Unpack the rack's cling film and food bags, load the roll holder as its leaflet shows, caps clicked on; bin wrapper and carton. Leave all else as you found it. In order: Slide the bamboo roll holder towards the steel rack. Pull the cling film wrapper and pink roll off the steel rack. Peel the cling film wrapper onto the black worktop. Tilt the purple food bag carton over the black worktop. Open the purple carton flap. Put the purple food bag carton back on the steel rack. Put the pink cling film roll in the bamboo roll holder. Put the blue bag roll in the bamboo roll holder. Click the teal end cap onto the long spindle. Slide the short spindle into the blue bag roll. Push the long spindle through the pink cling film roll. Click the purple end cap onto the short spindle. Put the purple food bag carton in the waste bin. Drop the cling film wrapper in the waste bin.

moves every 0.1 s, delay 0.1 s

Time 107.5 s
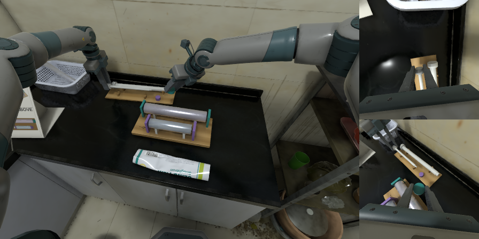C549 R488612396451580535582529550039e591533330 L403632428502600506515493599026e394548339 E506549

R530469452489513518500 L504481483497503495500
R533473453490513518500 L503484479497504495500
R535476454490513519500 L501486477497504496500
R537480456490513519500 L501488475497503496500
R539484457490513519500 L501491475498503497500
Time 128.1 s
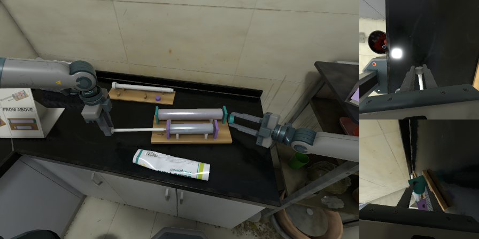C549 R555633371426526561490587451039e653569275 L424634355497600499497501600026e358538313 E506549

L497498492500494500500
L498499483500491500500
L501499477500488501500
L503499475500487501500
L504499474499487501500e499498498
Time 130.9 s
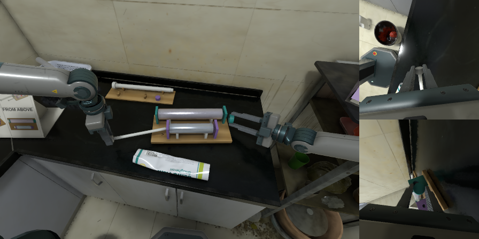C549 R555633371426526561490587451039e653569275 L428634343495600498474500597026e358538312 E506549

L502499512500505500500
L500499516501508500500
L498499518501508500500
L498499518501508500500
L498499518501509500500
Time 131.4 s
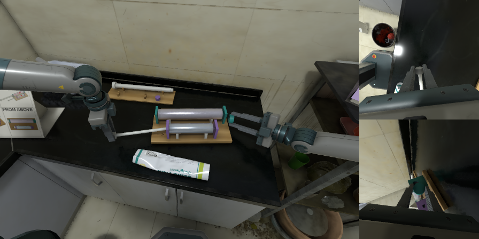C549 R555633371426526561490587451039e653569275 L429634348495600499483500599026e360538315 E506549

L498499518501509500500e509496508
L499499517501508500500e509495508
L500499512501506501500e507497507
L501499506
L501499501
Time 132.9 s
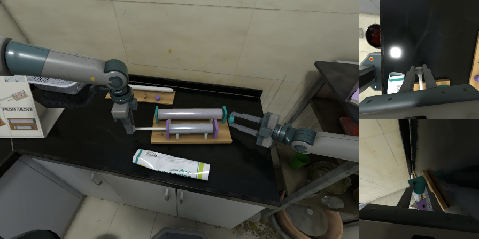C549 R555633371426526561490587451039e653569275 L449634357494600500497500600026e378535330 E506549

L556500500
L553499499
L538499499
hold
hold
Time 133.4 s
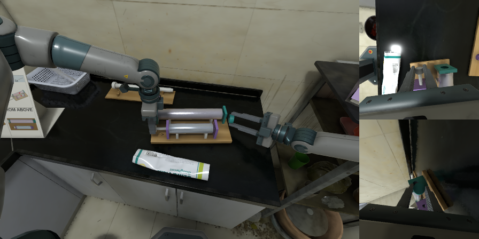C549 R555633371426526561490587451039e652569275 L471634356493600499497500600026e397536340 E506549

hold
hold
hold
hold
hold
L498499499
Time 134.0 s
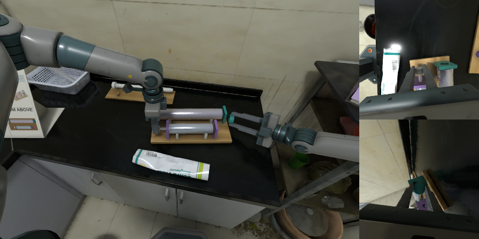C549 R555633371426526561490587451039e652569275 L473634356494600499497500600026e399536341 E506549

hold
hold
hold
L501499500500501499500e504497501
L504500500e505500502
L506500500e507501503
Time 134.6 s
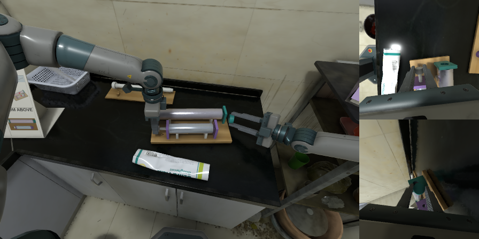C549 R555633371426526561490587451039e652569275 L473634356494600499497500600026e399536341 E506549

L508499499e507502503
L508499499
L508499499
L505499499
hold
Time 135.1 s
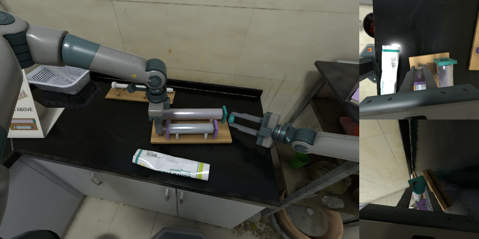C549 R555633371426526561490587451039e652569275 L476634357494600499498500600026e401536342 E506549

L500499499
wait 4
L502499499
L505499499
L508499499
L509499499
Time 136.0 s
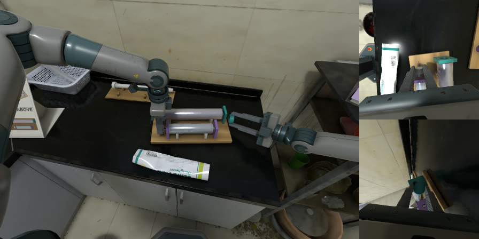C549 R555633371426526561490587451039e652569275 L478634356494600499498500600026e403536342 E506549

L507499499
hold
hold
hold
L499499499500500499540
L499499499500500499540
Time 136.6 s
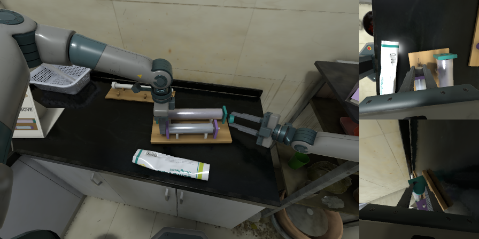C549 R555633371426526561490587451039e652569275 L480634356494600500498500600026e405536343 E506549

L499499499500500500530
hold
L500500500
L503499500501500498500
L507498500501501497500
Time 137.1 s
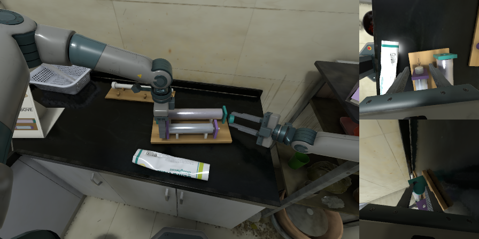C549 R555633371426526561490587451039e652569275 L480634357495600499498500600068e405536343 E506549

L510497499501502495500
L511497500500502495500
L508498500
hold
hold
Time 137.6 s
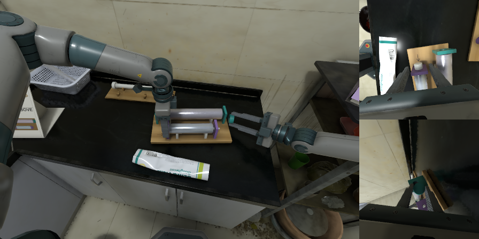C549 R555633371426526561490587451039e652569275 L484633357500600500500500600068e405537343 E506549

L499499499500501500460
L499499499501501500460
L499499499501500500460
L499499499500500500490
L499499499501500500490
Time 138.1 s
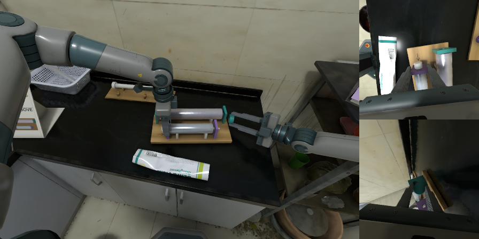C549 R555633371426526561490587451039e652569275 L484633357500600500500500600052e405537343 E506549

L499499499501500500490
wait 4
L493499502501502500500
R498499499 L486499505501504500500
R494499499 L477499508501506500500
R489498499 L470499510500508500500e479499492
R485498499 L466499512501508500500
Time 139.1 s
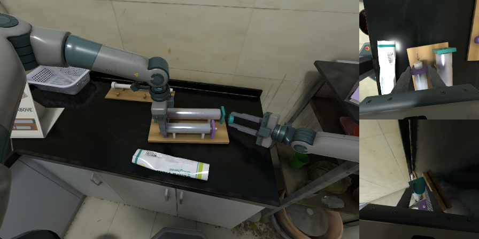C549 R554633371426526561490587451039e652569275 L480633358500600500505500600052e402537342 E506549

R484499498500501500500 L464499513501509500500
R484499498 L465499513501509501500
R485499498 L467499512501508501500
R485499499 L471498511501507500500
R485499498 L475498509501506500500
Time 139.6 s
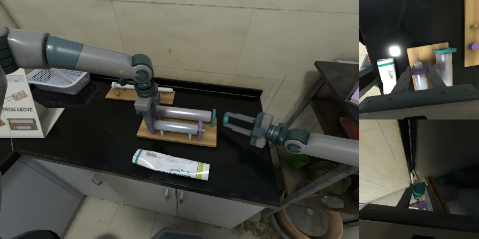C549 R548633371426526562490587451039e651576274 L468633363501600500518500598052e392537338 E506549

R484499498500501500500 L483498506
R485499498 L489498503501502501516
hold
R495498498
hold
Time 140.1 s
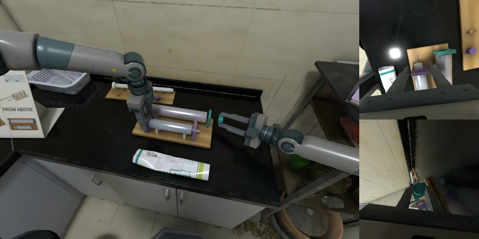C549 R543633371426526562489586451039e649587271 L463633366501600500523500597068e387538336 E506549

hold
hold
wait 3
R498499498
R497499498
hold
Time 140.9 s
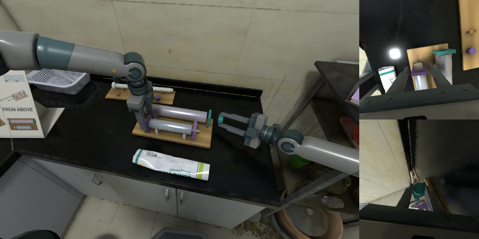C549 R543633370427526563489587451039e649588270 L463633366500600500523500597068e387538336 E506549

R498498499
hold
hold
L500483499
L499466501e498481496
L497453507503499500500e495474493
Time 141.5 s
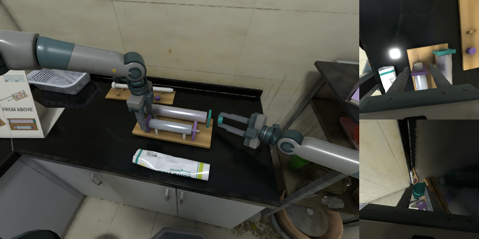C549 R543633370427526563489587451039e649589270 L463632366500600500523500597068e387537336 E506549

L493453515505499500500e494475492
L483462528506499500500e491483491
L472473541507498500500e487491490
L463484549507498500500e486499491
L459490551507499499484e486503492
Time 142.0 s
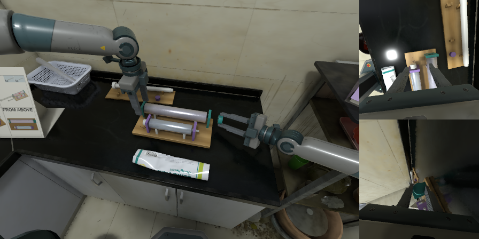C549 R543633371427526563489587451039e649589270 L458615374501600507521493597068e383528332 E506549

L457494551506499499500
L456496550506499500500
L456498550505499500500
L456499550505499500500
L455500550505499499500
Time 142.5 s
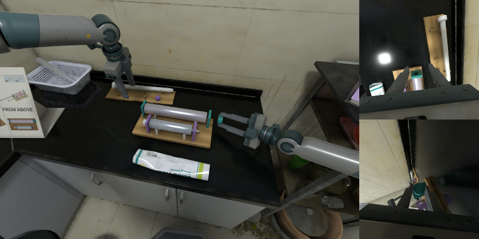C549 R543633370427526563489587451039e649589270 L441613396502599514519485597054e378531329 E506549

L455502549505499499500
L454504548505499500500
L455505548505498500500
L455507548505498500500
L456509547505498499500
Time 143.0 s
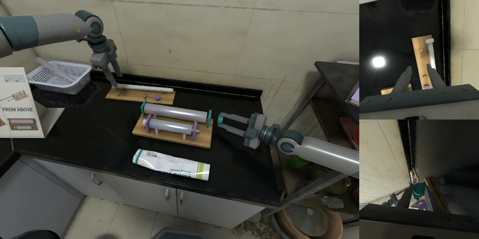C549 R543633370427526563489587451039e649589270 L422614418503598520518480596052e379536330 E506549

L457516545506498498500
L459521540506498498500
L472517527
L486509514
hold
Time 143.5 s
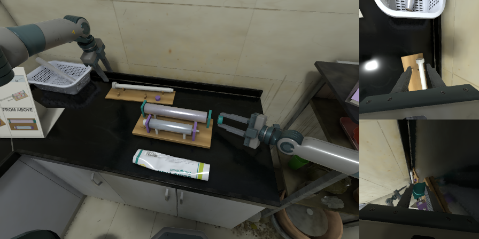C549 R543633370427526563489587451039e649589269 L404621436505597526515474595052e385545335 E506549

hold
hold
hold
L500499499501500500500
L500502499
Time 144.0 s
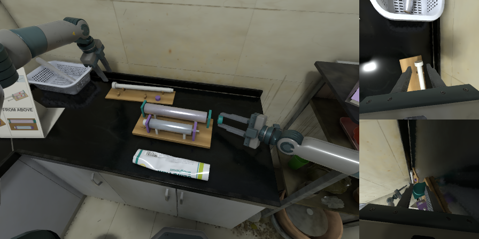C549 R543633370427526563489587451039e649589270 L403622437505596527514473595052e385546335 E506549

L501515502
L502531506501499500500
L503539509
L502539510
L501535509
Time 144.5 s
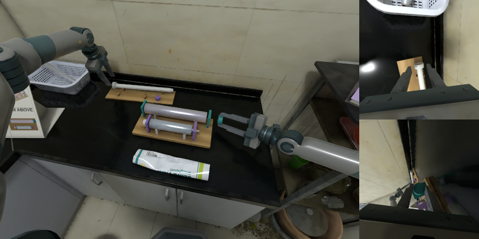C549 R543633370427526563489587451039e649589269 L404632440505596528514472595052e388551337 E506549

L501530507
L501520504
hold
L500502500500500501500
hold
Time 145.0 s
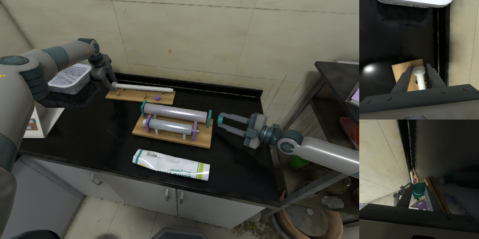C549 R543633370427526563489587451039e649589269 L404642442505596528513472595052e395559340 E506549

hold
L500499498500500500460
L500499498500500500460
L500499498501500500461
L500498498
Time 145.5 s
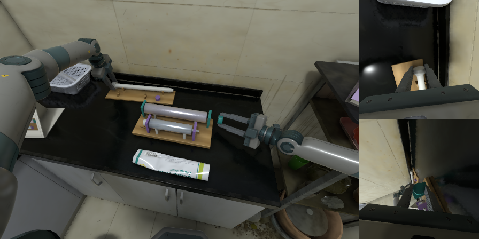C549 R543633370427526563489587451039e649589269 L404642443504596528514472595038e396559340 E506549

hold
L500498498500500500500
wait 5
L501498498
hold
L501498498
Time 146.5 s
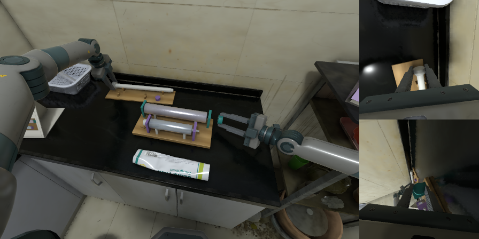C549 R543633370427526563489587451039e649589269 L404642442504596528514472595038e395559340 E506549

hold
hold
L500483498
L498470497
L487463493499501500500e492479498
L474468488498503501500
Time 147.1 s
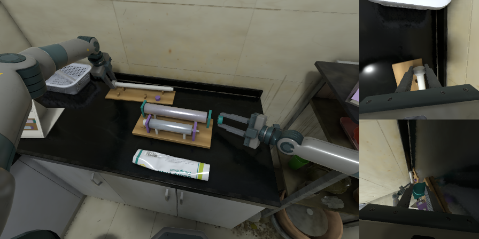C549 R543633370426526563489587451039e649589269 L404638442504596529514471595038e394556339 E506549

L456479482497505501500
L444491476496508501500
L437501472496509501500
L438506469496512501500
L453510470495515501500
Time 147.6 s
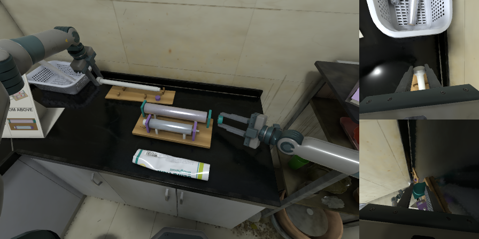C549 R543633370426526563489587451039e649589269 L386630435504597524522476594038e384551334 E506549

L471511473495518501500
L488508482496514500500
hold
hold
L500499497
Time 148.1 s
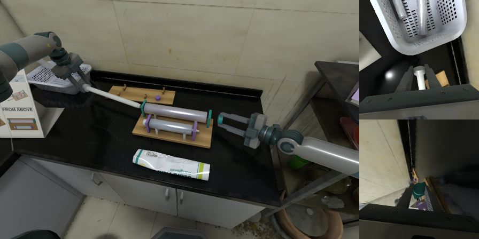C549 R543633370427526563489587451039e649589269 L373634427508598517541481589038e378554331 E506549

hold
hold
L501498498
hold
L504498498499499501500
L507498497
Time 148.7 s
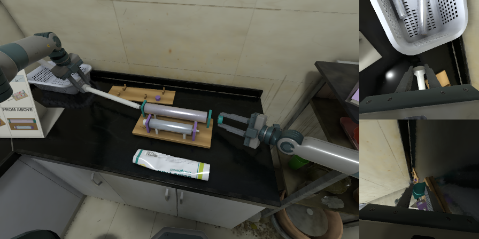C549 R543633370427526563489587451039e649589269 L373634426508598517542481589038e378554331 E506549

L509498497
L509498497
L508498497
L508498496
L507498496
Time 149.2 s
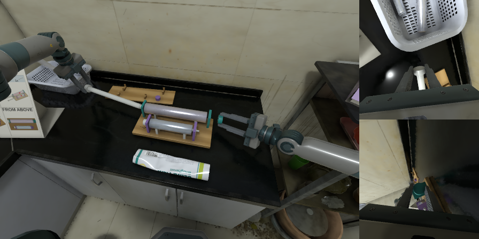C549 R543633370427526563489587451039e649589270 L376634426506598516541483589038e378554330 E506549

L507498497
hold
hold
hold
hold
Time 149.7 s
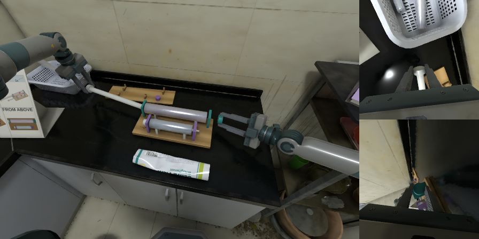C549 R543633370427526563489587451039e649589269 L378634425506598516541483589038e377553330 E506549

L502498495
L503498492500499500500
L506498491
L507498491
L503499485500496500500
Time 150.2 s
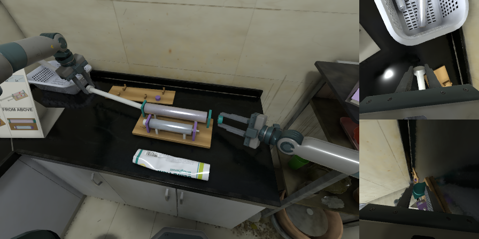C549 R543633370427526563489587451039e649589270 L379634423506598516540483590038e375552328 E506549

L500499477500493500500
L493498470500489500500e472492477
L491498467500488499500e473492475
L491499467500488499500e475492476
L492499468499488499500
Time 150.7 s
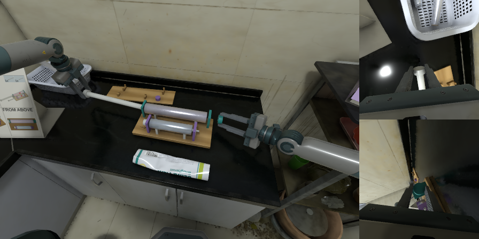C549 R543633370427526563489587451039e649589270 L378634414503598518529482594038e365549320 E506549

L496499477
L500498487
hold
hold
hold
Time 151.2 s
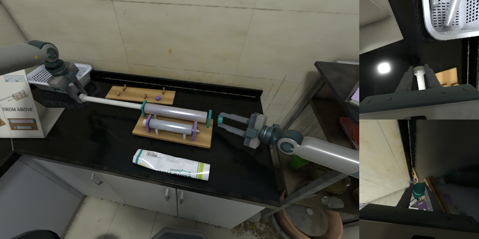C549 R543633370427526563489587451039e649589270 L376634407502599517521483596038e358548313 E506549

hold
L511498497
L522498494501500500500
L535498492
L543498490
L549499488
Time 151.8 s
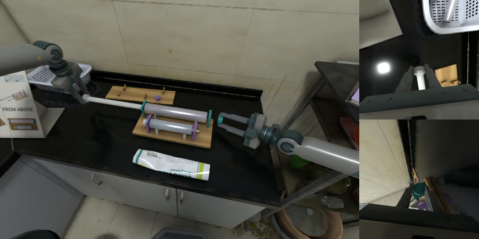C549 R543633370427526563489587451039e649589270 L382634405502598518521482596038e358547313 E506549

L552499488
L553499488e514494515
L554499487
L554499487
L554498487
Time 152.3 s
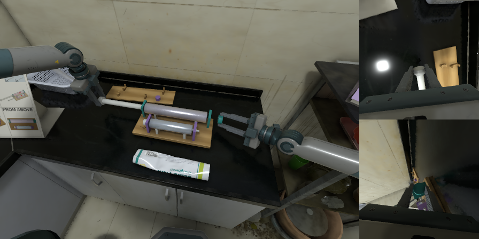C549 R543633370427526563489587451039e649589270 L404634401501598518521482596038e362545317 E506549

L554499487
L554499487
L554499487
L553499487e527496522
Re500493506 L554499488e529496522
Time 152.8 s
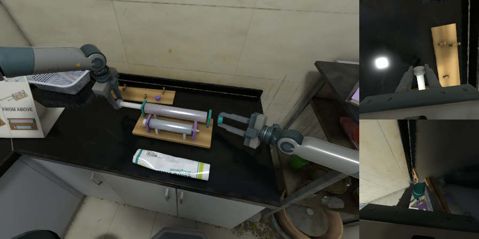C549 R543633370427526563489587451039e649589270 L426634395501598518521482596038e369544324 E506549

L551499488
L536499491
hold
hold
hold
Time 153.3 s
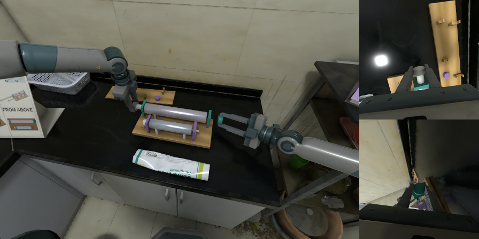C549 R543633370426526563489587451039e649588270 L444635391501598518521482596038e378543331 E506549

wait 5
L499499500
hold
hold
hold
L502499498
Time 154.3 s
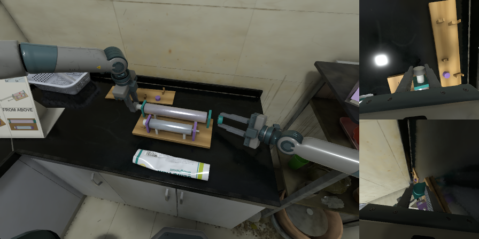C549 R543633370426526563489587451039e649588270 L444635392502598518521482596038e378543331 E506549

L503498497
L506498497
L507498497
L509499497
L509499497
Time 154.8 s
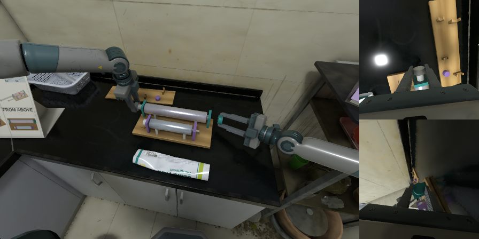C549 R543633370426526563489587451039e649588270 L446634391501598518521482596038e379543331 E506549

hold
hold
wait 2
L499499499
L498499499
L499499499
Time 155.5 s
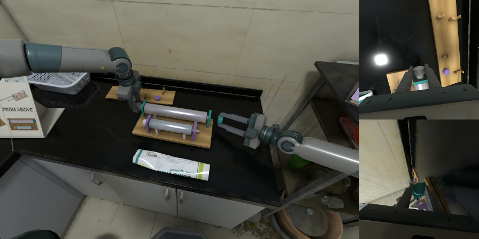C549 R543633370426526563489587451039e649588270 L448634391502598518521482596038e380543332 E506549

L501499499
hold
hold
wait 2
L498499499500500499500
hold
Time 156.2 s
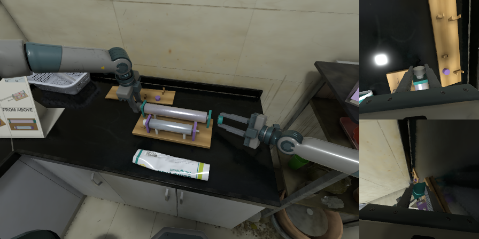C549 R543633370426526563489587451039e649588270 L448635391502598518521482596038e380543332 E506549

L499499499500501499500
L501498499
hold
hold
hold
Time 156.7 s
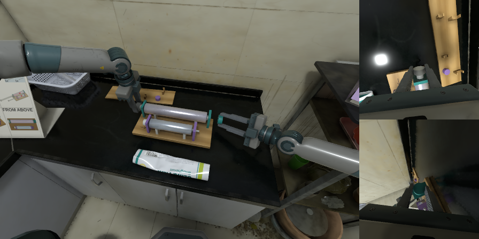C549 R543633370426526563489587451039e649588270 L448634391502598518522482596038e380543332 E506549

L500499499
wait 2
L499499499
L499499499500499499500
L501499498
L506499497
L509499497500500500500
L510499497
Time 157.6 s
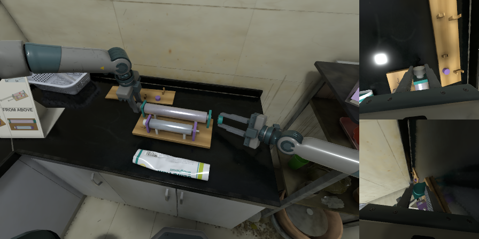C549 R543633370427526563489587451039e649588270 L449635390502598518521482596038e380543332 E506549

L510498497
hold
hold
hold
hold
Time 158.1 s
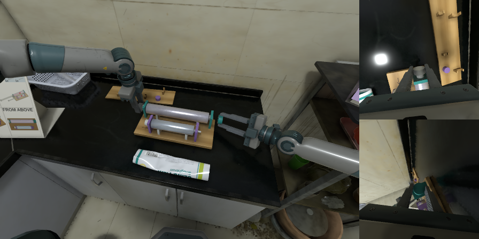C549 R543633370427526563489587451039e649588270 L451635390502598518521482596038e381543333 E506549

hold
L499499500
L496498501500500500500
L497498500500500501500
L499498499
L502499499
hold
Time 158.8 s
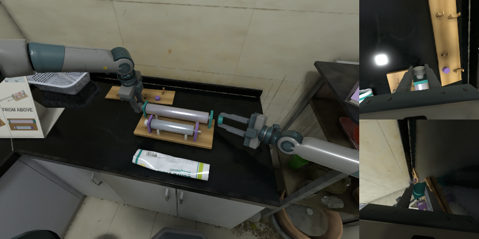C549 R543633370427526563489587451039e649588270 L450634390501598518521483596038e381543333 E506549

hold
hold
L497499499
L496499500500501499500
L498499499
L501498499500500500500
